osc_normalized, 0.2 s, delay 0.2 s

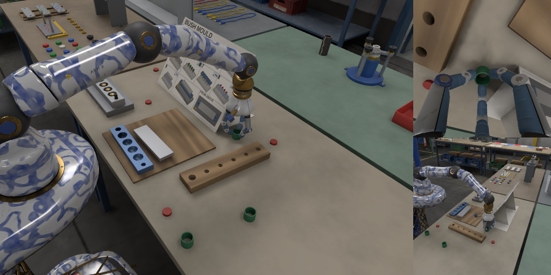R 676 -145 30, 1 0 -100, 22 98 1, 27, tips 0 -21 146, 20 11 147, -18 10 147. Base. Camera -30 -622 707, 58 50 -64, 68 -73 3

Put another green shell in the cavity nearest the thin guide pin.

[0.001, 0.000, 0.069, 0.000, 0.000, 0.000, 0.84, 0.000, 0.000, 0.000, 0.000, 0.000, 0.000, 0.000, 0.000, 0.000, 0.000, 0.000, 0.000]
